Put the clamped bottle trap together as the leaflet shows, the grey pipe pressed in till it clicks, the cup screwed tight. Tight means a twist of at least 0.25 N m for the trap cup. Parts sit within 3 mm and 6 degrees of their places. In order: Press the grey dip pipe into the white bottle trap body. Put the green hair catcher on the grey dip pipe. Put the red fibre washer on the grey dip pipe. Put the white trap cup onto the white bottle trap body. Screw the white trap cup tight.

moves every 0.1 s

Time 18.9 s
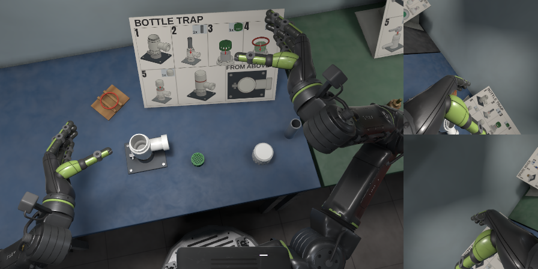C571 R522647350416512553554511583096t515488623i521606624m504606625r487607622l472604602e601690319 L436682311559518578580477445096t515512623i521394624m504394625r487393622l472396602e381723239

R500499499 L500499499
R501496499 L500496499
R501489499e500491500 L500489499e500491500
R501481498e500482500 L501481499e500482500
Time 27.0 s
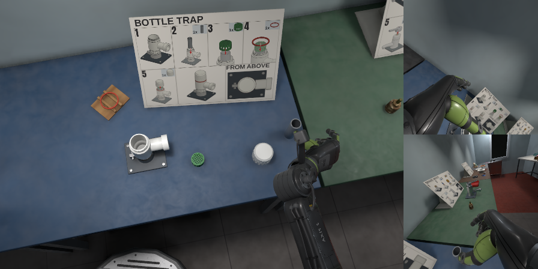C571 R568726330494568573600500508046t515505625i515589626m506544575r490540566l478539559e562699218 L392665310586519548551477417096t515512623i521394624m504394625r487393622l472396602e312707265

R502507500
hold
hold
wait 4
R498497499
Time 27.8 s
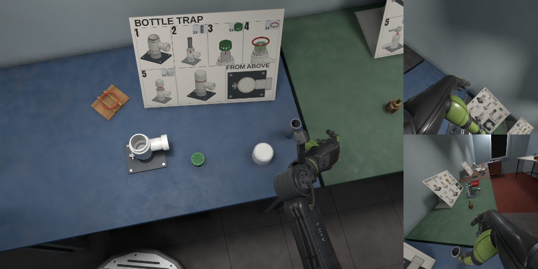C571 R568727330494568573600500508046t515505625i515589626m506544575r490540566l478539559e562700218 L392665310586518548551477417096t515512623i521394624m504394625r487393622l472396602e312707265

R498496498
hold
hold
R499500500t500499500
R496509504t500510500i500490500e500500505
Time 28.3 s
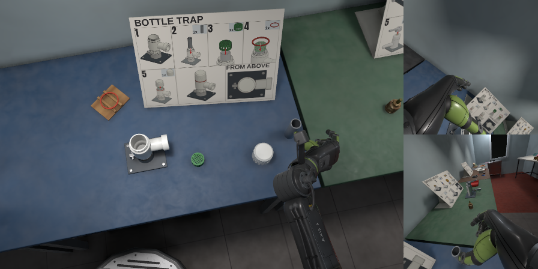C571 R568727330494568573600500508046t515505625i515589626m506544575r490540566l478539559e562700218 L392665310586518548551477417096t515512623i521394624m504394625r487393622l472396602e312707265

R493521508t500509500i500491500m500500498l501500499e498503511
R490530514t500501500i500499500m500500499l501500500e497507517
R489535518500501499500t500502500i500498500
R492532521m500500501r500500501
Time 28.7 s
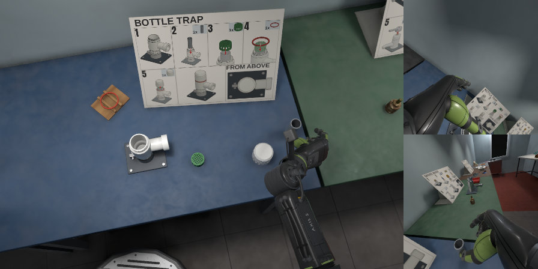C571 R565737335494568573600500508037t515511625i515582626m506544574r490540566l479539559e560702225 L392665310586518548551477417096t515512623i521394624m504394625r487393622l472396602e312707265

R495528522t500502499
R497520519t500505499i500494499
R498512513t501520497i502479496m500500497r500500497l500500498
R499505506t500501500i500501500m501500500r499500500l500499500
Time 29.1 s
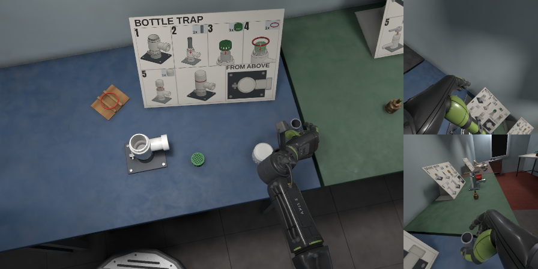C571 R563748344495568573600500507029t515516624i515576625m506544574r490540566l479539559e558707233 L392666310586519548551477417096t515512623i521394624m504394625r487393622l472396602e312707265

Rm500500501
R499499499t499490501i499512501r500500501l500500501
Ri500504500
Rt500499500
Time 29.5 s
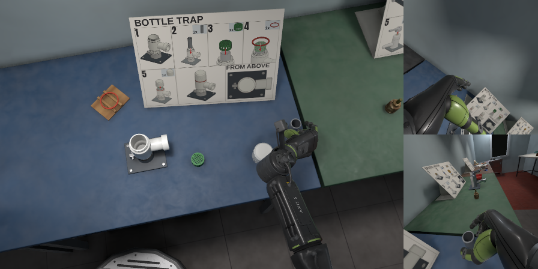C571 R563749345495568573600499507032t515514624i515580625m506544574r490540566l479539559e557708234 L392665310586518548551477417096t515512623i521394624m504394625r487393622l472396602e312707265

Ri500499500
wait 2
R500499499t500512500i500489500
R500501499i500488500
Rt500511500i500488500
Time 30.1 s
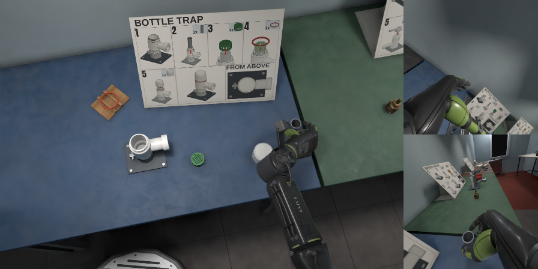C571 R563750345495568573600499507019t515523624i515571626m506544574r490540566l479539559e557708234 L392665310586518548551477417096t515512623i521394624m504394625r487393622l472396602e312707265

Rt500501500i500497500
Rt500504499i501494499m500500497r500500498l500500498
Rr500500497
Rt500508498i500493498m500500497r500500497l501500497
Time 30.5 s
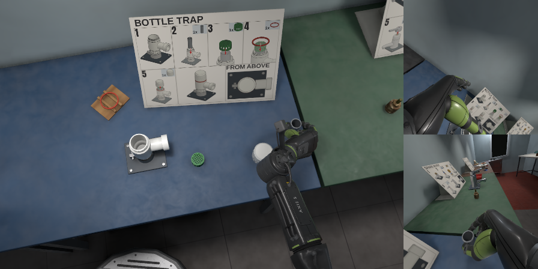C571 R563750345495568573600499507016t515525624i516567626m506544572r490540564l478539558e557708234 L392665310586518548551477417096t515512623i521394624m504394625r487393622l472396602e312707265

Rm500500497r500500497
Rt501507499m500500497r500500497l501501498
Rm500500497r500500497l500500498
R499497499
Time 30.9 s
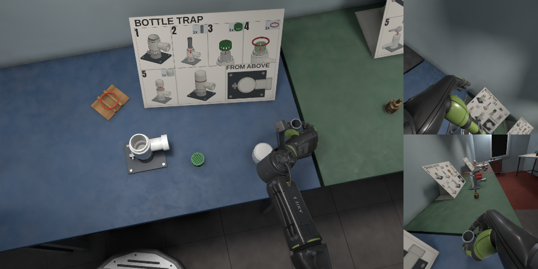C571 R563750345495568573600499507015t515525624i515567625m506544569r490540561l479540555e557708234 L392665310586518548551477417096t515512623i521394624m504394625r487393622l472396602e312707265

R499488499m500500497r500501498l500501498
R499478499500499500500
R498475498
R495477497500498500500m500501499r499501499
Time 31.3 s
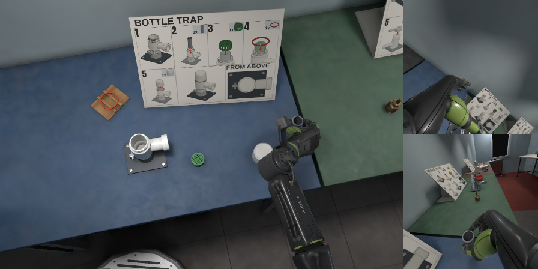C571 R563744345495568573600500508015t515525624i515567625m506544566r490541559l479541553e558706233 L392665310586518548551477417096t515512623i521394624m504394625r487393622l472396602e312707265

R484479495500497500500
R472479492500497500500
R461479488500498500500
R454480486500498500500e500495502
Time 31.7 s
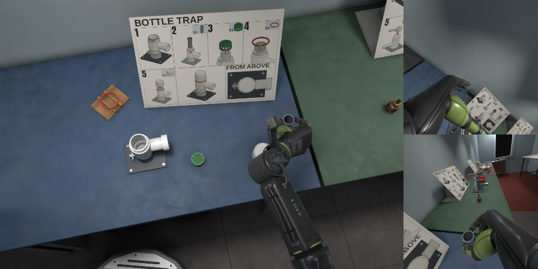C571 R555736342492568573599499511016t515525624i515567625m506545565r490541558l479541553e558704232 L392665310586518548551477417096t515512623i521394624m504394625r487393622l472396602e312707265

R451482485500497500500e498494507
R450483485500497500500
R449484485500497501500
R449484485500496501500
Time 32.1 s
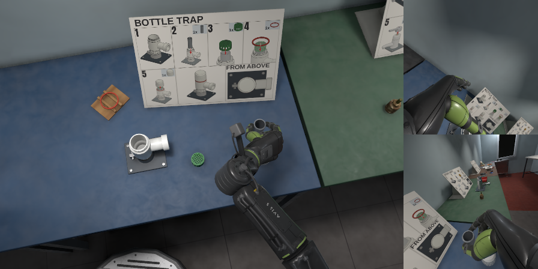C571 R531727335489568572599500515016t515525624i515567625m506545565r490541558l479541553e557703236 L392665310586518548551477417096t515512623i521394624m504394625r487393622l472396602e312707265

R454486486500493500500
R459486488500489500500
R464488490500485500500
R468489490500482500500e503493494
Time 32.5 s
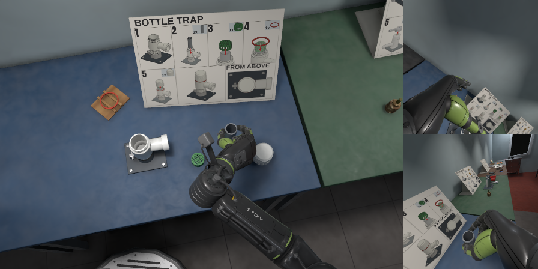C571 R513722330478568570595500530016t515525624i515567625m506545565r490541558l479541553e556702239 L391665310586518548551477417096t515512623i521394624m504394625r487393622l472396602e312707265

R470489490500481500500
R469488490500481500500t499507499i501493499
R468489491500481501500
R468489491500481501500
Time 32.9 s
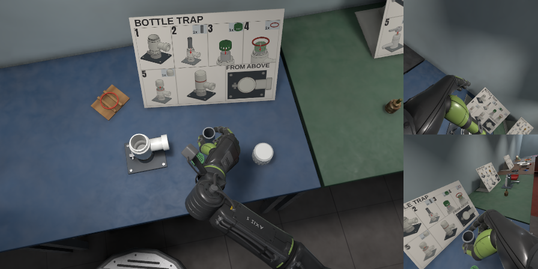C571 R499717326460568561583500555016t514526625i515567626m506545565r490541558l479541553e557700237 L392665310586518548551477417096t515512623i521394624m504394625r487393622l472396602e312706265

R466488490500481500500
R464487489500481500500
R463488489500481500500
R465489490500482500500e497494508
